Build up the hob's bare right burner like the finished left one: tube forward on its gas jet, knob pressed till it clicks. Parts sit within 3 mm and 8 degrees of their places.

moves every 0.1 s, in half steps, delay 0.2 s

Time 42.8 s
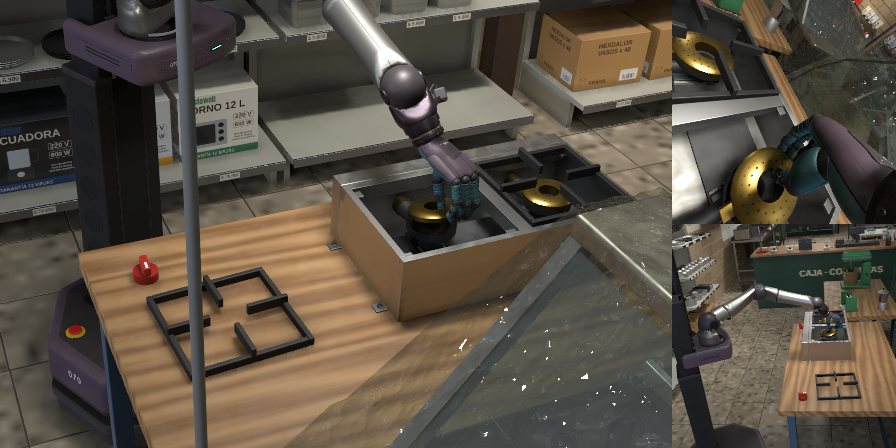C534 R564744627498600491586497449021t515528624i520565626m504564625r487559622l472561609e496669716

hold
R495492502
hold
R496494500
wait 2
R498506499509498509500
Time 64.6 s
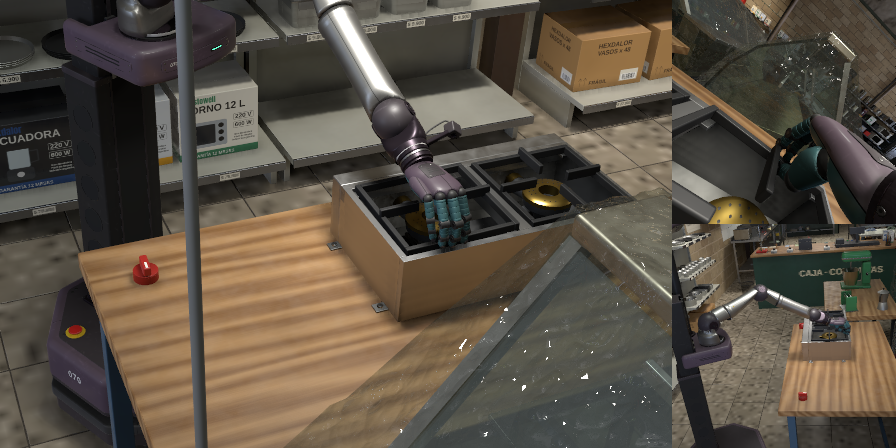C534 R563745606522589460542454421004t518537623i527557626m505555627r486555623l473550610e495669713

hold
Rt498530485i493477490r502488494
Re499502493
R493504505e489486474
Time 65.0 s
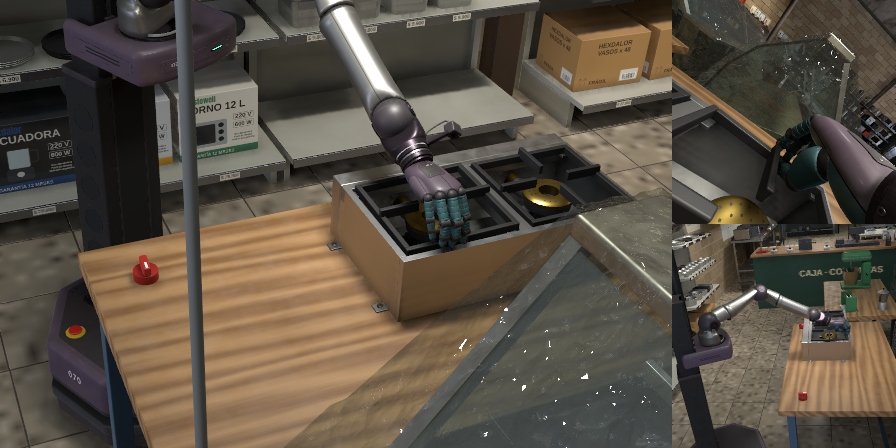C534 R563745606522589460542454421004t518538623i526558626m505556627r487555623l473550610e495670714

Rt498529486m500486492r503487493e479474458
Re474472451
Re473476448
Re470480444
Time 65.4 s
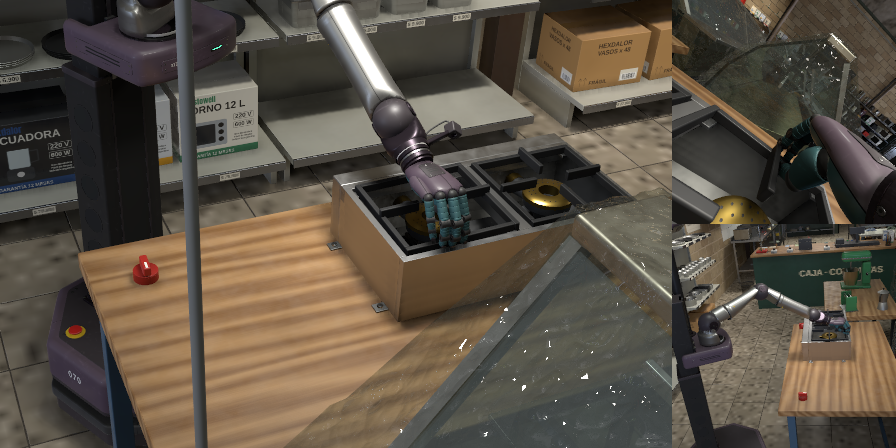C534 R563745606522589459542454422004t517538622i525558626m503556627r486556623l473550610e493667711

Rm503485491e464480443
Re463486441
Re463492441
Ri495476489m500486492e463498441
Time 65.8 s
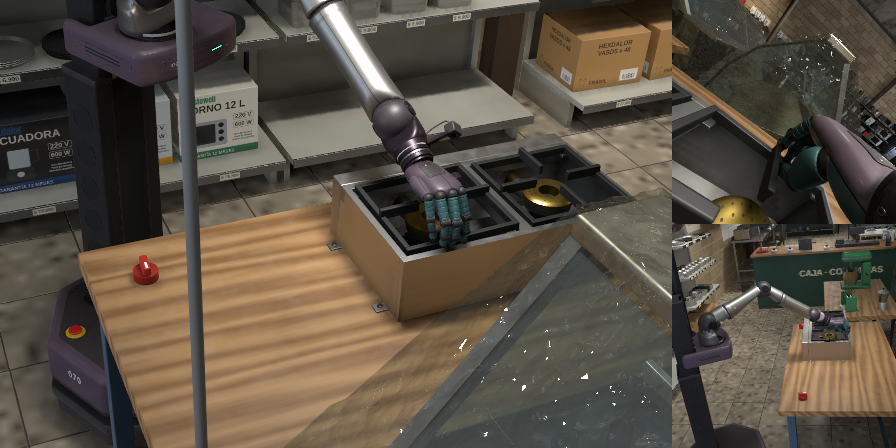C534 R563745607522589459542454422004t517538623i525558626m504556627r487556623l473550610e488662702

Re463504441
Rt498528487i496476490m501485492e462508442
Ri500479491m503483491e461512444
Re459518443
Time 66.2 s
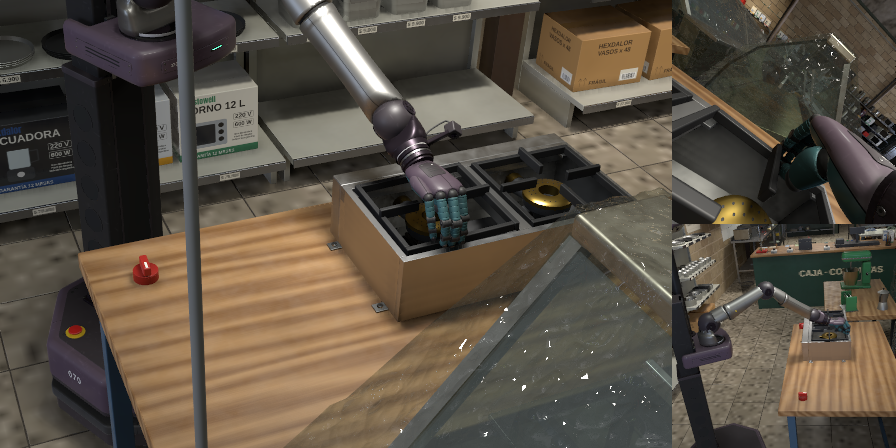C534 R563745607522589459542454422004t517538622i519558626m502556627r487556623l473550610e481660693

R495496502505502503500t497528487i498478491m500485492e460518446
R498480499517502511500e466512458
R505462496529502517500e474514467
R505460498528500516500i494477489r502488494
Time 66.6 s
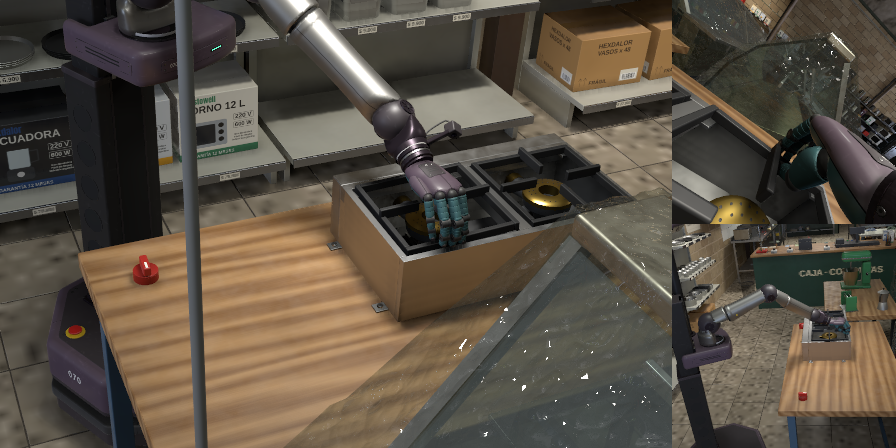C534 R563745606521590461542456421004t518537623i525557626m505555627r487555623l473550610e473661683

R504468502t496532485i493479490m501488493r502491495
R501484503509498505500t497534483i495482491
Ri499484493r501496498
Rt500533484r500498499
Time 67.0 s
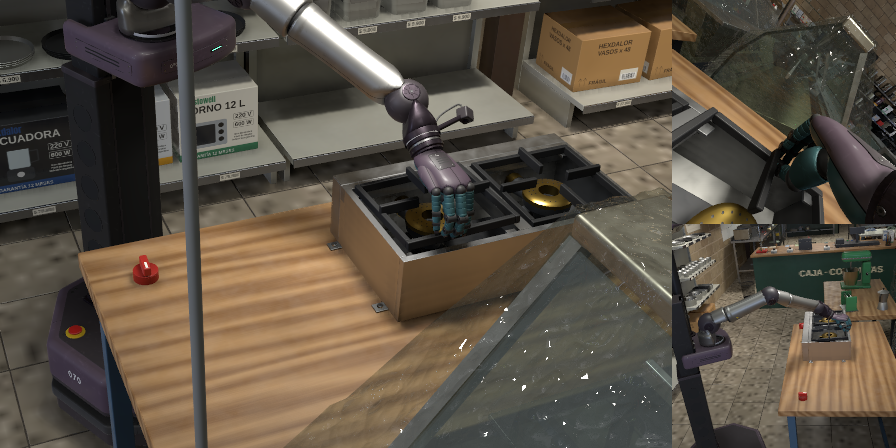C534 R564740606513596474545470416004t515535624i520554626m504553626r488550619l473550610e469662679

hold
hold
R495506502507498504500
R492516503512496506500t501533484i498483492r500499500
R491522504501496498500
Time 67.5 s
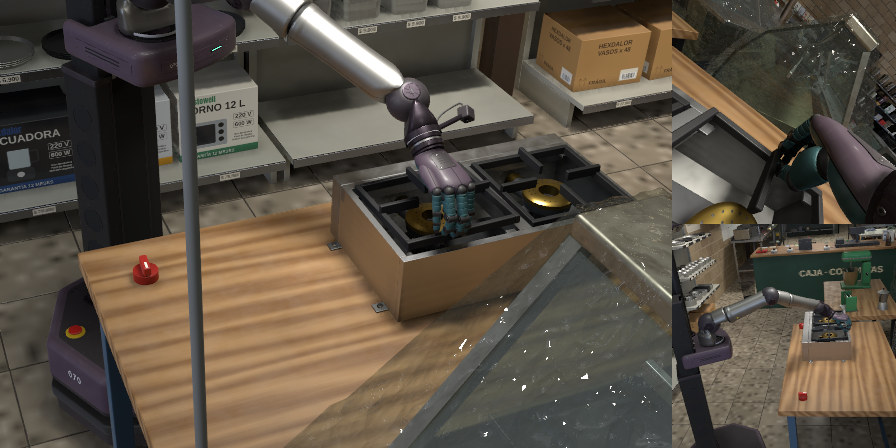C534 R564740606513596475545472415004t514535624i521555626m505554626r488550619l473550610e469663679

R490520506481498488500
R487516507469500482500t502531485i504483493m500486492e525480526
R484514505467500481500
R485514499475500483500
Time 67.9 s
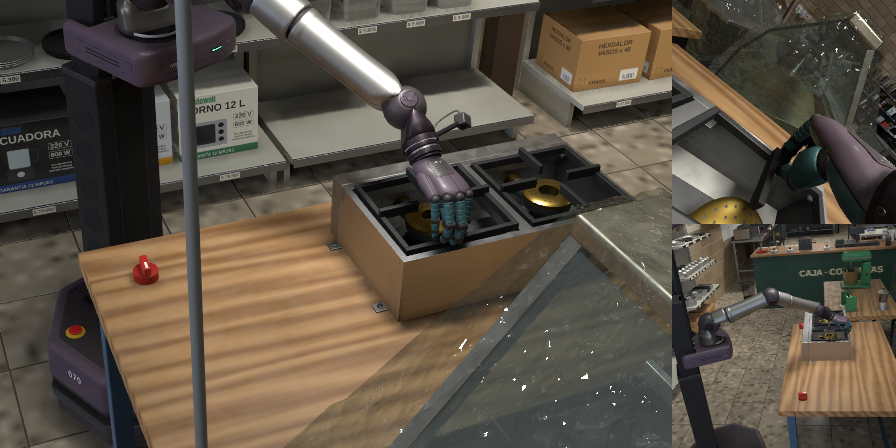C534 R563744606515595472546468417004t514537623i516556626m505555626r488551620l473550610e469664678

R488514489i499479490m503484490
R491512486
R491512486498500499500
R492512494i503482493m503484490r500499500
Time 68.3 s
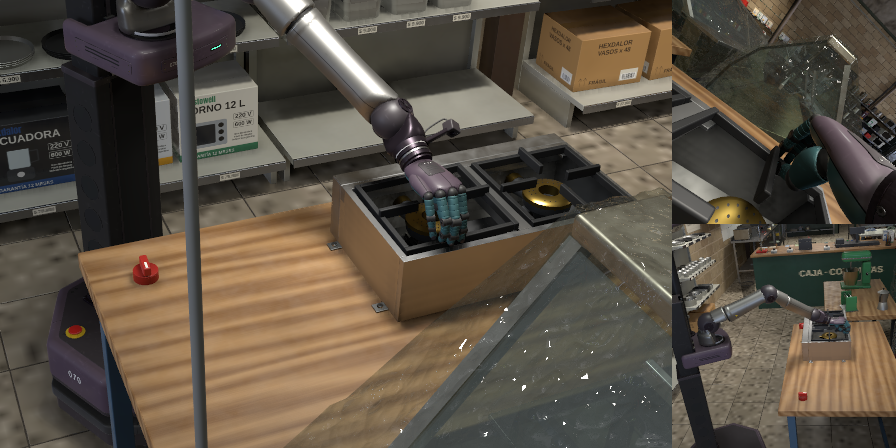C534 R563744606523589460543454423004t516537623i518556626m502555626r488551620l473550610e472661682

R493512501
R495512504t500531485m502486492r500500501
Rt498530485i499482492m498489494
Rt499527487i498490495m496491495
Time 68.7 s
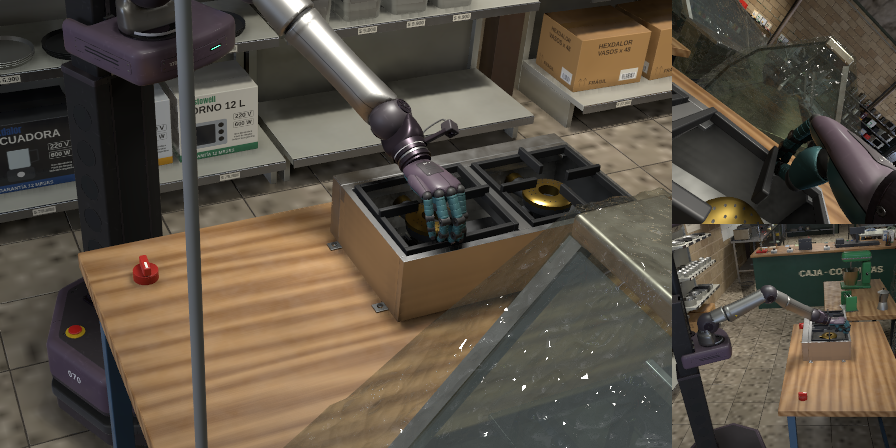C534 R562744606523588459543453423002t517536623i521555626m508552624r488550620l473550610e472661682

Ri498489495m496490495r500498499
Rt501527487i499488494m499488494
Rt506524488i500484492m501490496
R494516495499500502500t506523489
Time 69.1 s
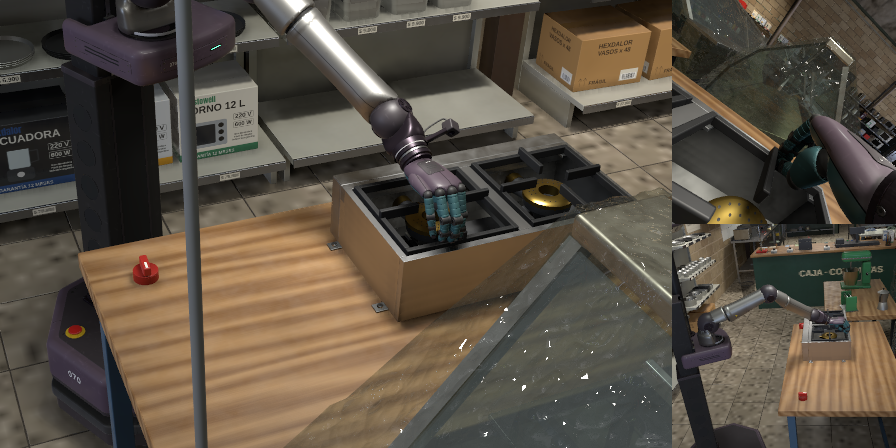C534 R563744607523588459543453423000t513543621i520552625m503554625r488549620l473550610e472661682

Rt504515494i499491495m501495497r500505501l499505500
Rt502498500i500505499m500506499r499513502l498514501
Rt501485503i501514501m500510500r499518502l499515500
Rt501482503i501515501m500511500l501514500
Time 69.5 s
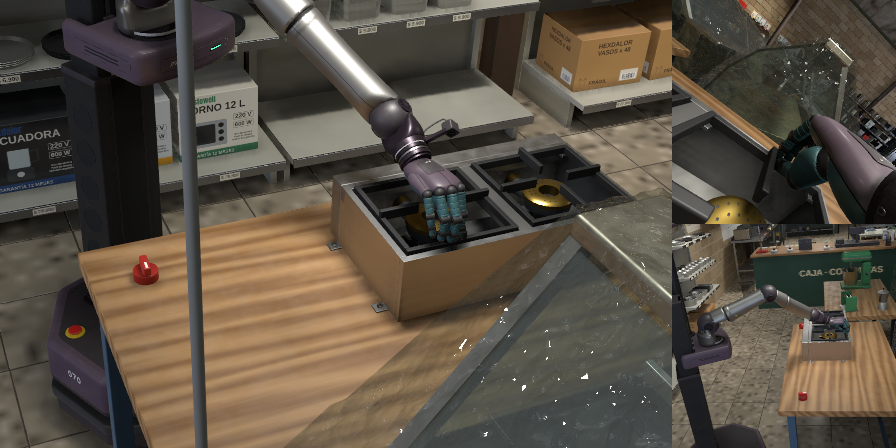C534 R562744607523588458543452423000t514543621i520553625m503554625r488551620l472553610e472661682

Rt501480504i501512501m501510501r500508500l501508499
Rt500492501i500504500
Rt500499500m500502500
R496496503i500499500
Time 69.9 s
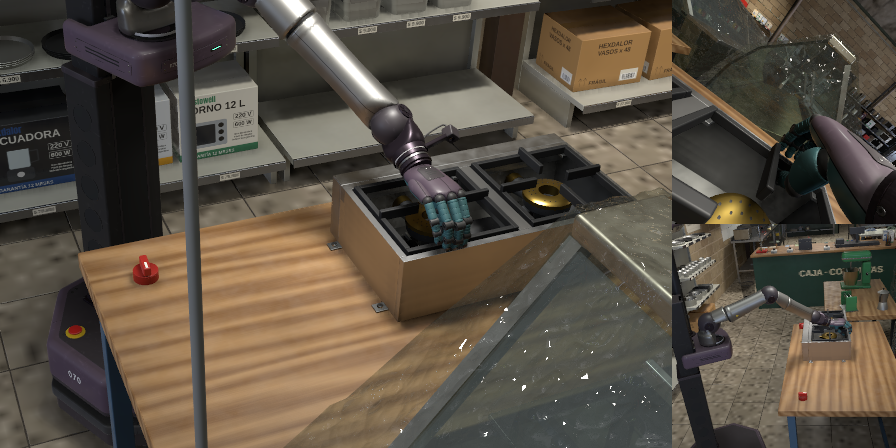C534 R562746606523588459543453423027t515525624i521568625m504567625r487567621l472569610e472662682

R498484504502502501500t500502500
R501466503504506502500
R501440503507508504500
R503424504509510505500
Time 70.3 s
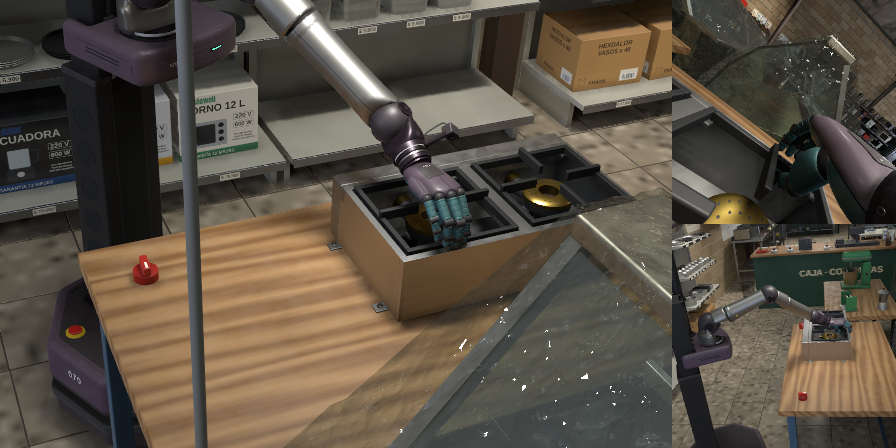C534 R562745606522588459543453423027t515526624i521568625m504567625r487568621l472570609e472662682

R500426504509510505500
R500440504508508502500
R498464504
hold
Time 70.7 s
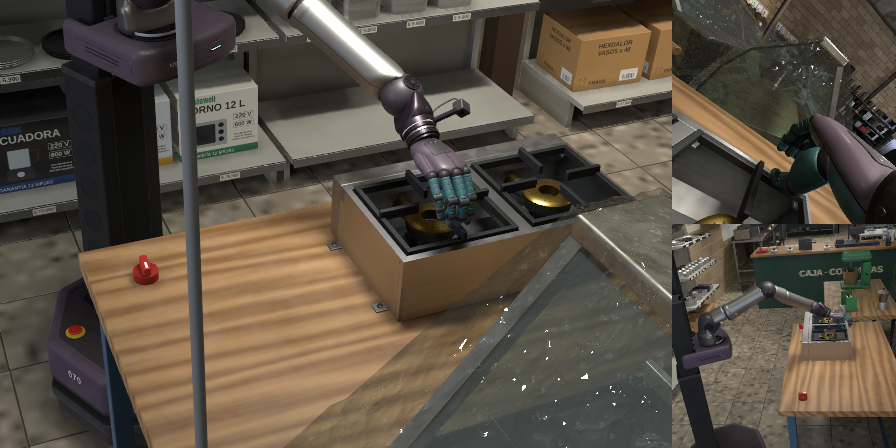C534 R563733607518591462539458418026t515526624i521567625m504567625r487568621l472570609e471656684

hold
hold
R476496503503506499500t500498500i500502500m500502500r500502500l500502500
R450494506506514496500
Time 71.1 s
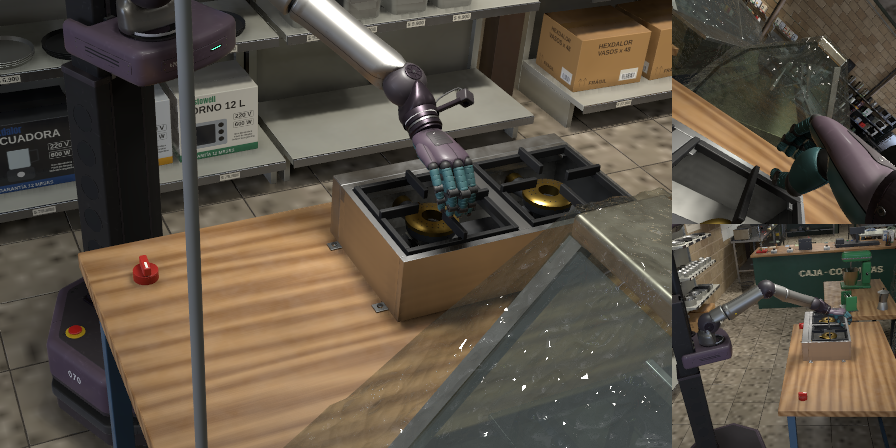C534 R563730607517591463538459417026t515526624i521567625m504567625r487568621l472570609e470654684

R414492510510522494500
R389492515513530493500
R369492518514536491500
R362494519514538489500
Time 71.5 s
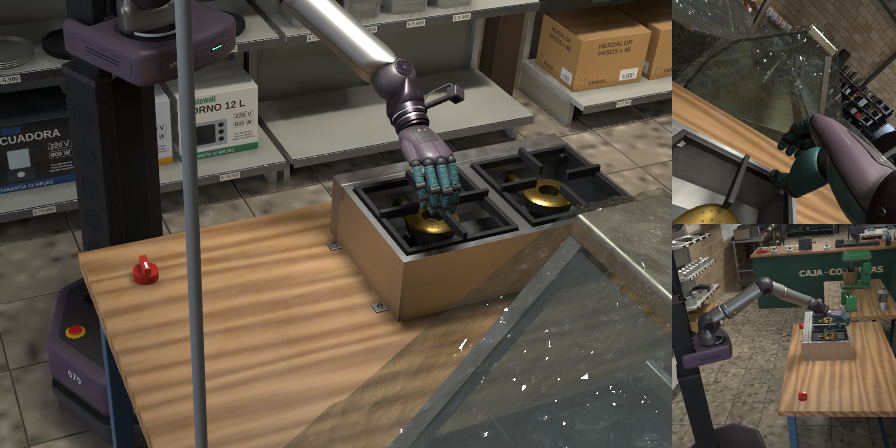C534 R554730608516592465530462413030t515524624i521569625m504569625r487570621l472571609e467649684

R358496519514540489500
R357498521512542490500
R357502521509544491500
R357504521507546490500
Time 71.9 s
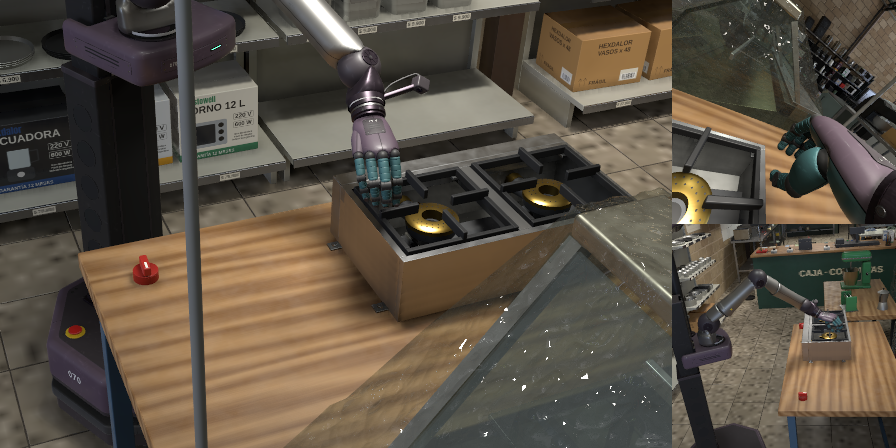C534 R531729611515594469507467406030t515524624i521569625m504569625r487570621l472571609e458637686

R357506521507546490500
R357508521505546491500
R358510524503546490500
R358514522500546491500
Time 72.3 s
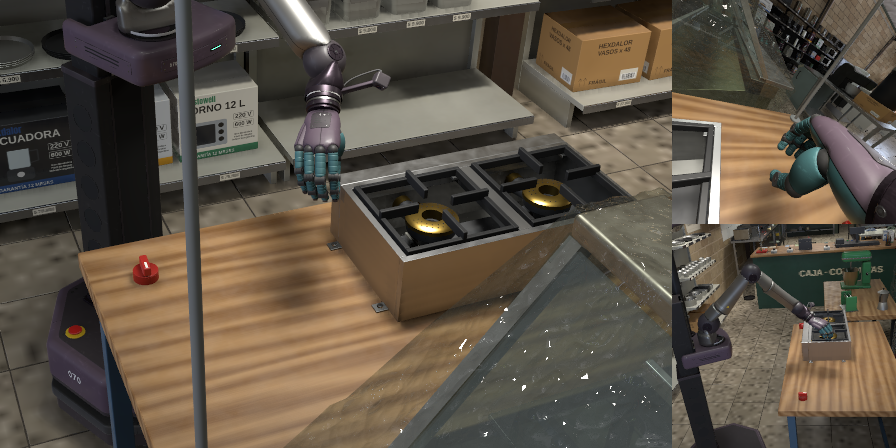C534 R507730615513594469481472406030t515524624i521569625m504569625r487570621l472571609e450628689

R358516522498548490500
R358518522496548491500
R358520522493548492500
R360522523493548492500
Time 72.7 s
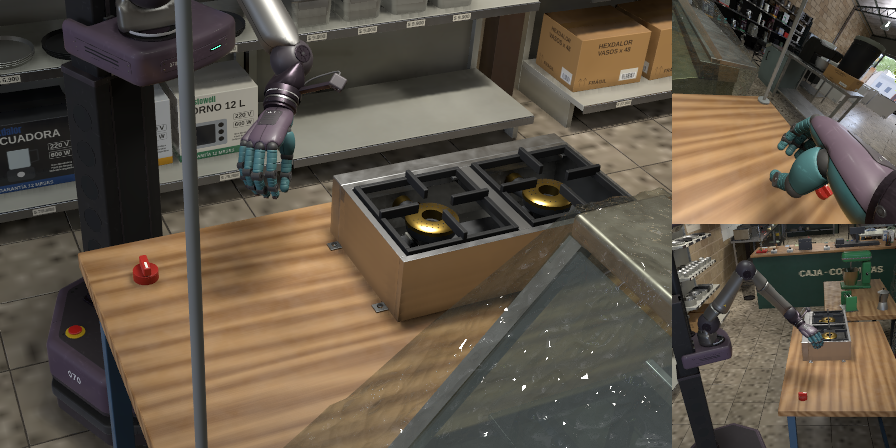C534 R484732619510593466454474415030t515524624i521569625m504569625r487570621l472571609e444623692

R362526524490548493500
R362528524490548493500
R365530523488546494500
R365530523487546495500
